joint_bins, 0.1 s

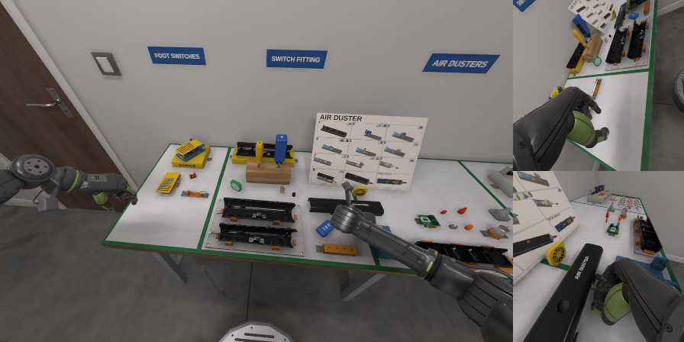R joints 39 42 -67 91 8 -92 154, 518 -333 -3, 50 -3 -86, -5 -100 1, 0, tips 18 35 106, 19 54 108, 7 43 68, -10 41 61, -22 40 55. L joints 32 84 -43 91 116 -56 -57, 421 443 141, 0 0 -100, -65 76 0, 18, tips 15 -24 124, 15 -70 125, 6 -43 74, -10 -40 66, -22 -39 60. Torso joints 465. Base. Camera 103 8 637, 71 5 -70, 7 -100 0

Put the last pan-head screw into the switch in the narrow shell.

128 128 128 129 128 127 128 0 128 128 128 128 128 128 128 128 128 128 128 128 128 128 128 128 128 128 128 128 128 128 48 128 128 128 128 128 128 128 128 128 128 128 128 128 128 128 128 128 128 128
